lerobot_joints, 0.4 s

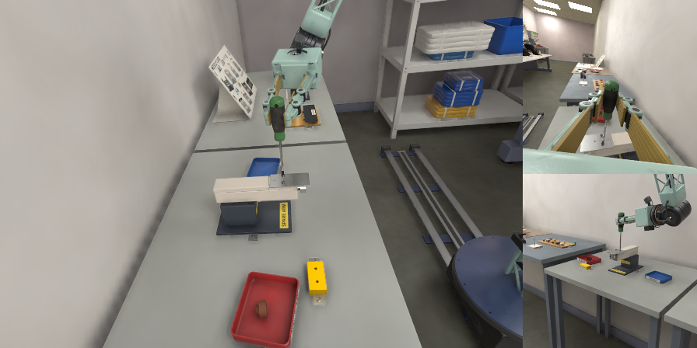R joints 15 57 97 84 80 -153, 905 102 297, 25 95 -19, 97 -26 0, 32. Torso joints 216. Camera 882 706 570, 11 -80 -58, -99 -6 -11
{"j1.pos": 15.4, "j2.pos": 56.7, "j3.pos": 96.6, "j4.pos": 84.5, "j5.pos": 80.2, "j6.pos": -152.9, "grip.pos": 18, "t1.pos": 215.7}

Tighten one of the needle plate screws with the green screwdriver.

{"j1.pos": 14.4, "j2.pos": 53.1, "j3.pos": 97.1, "j4.pos": 80.1, "j5.pos": 72.5, "j6.pos": -148.6, "grip.pos": 17, "t1.pos": 215.6}
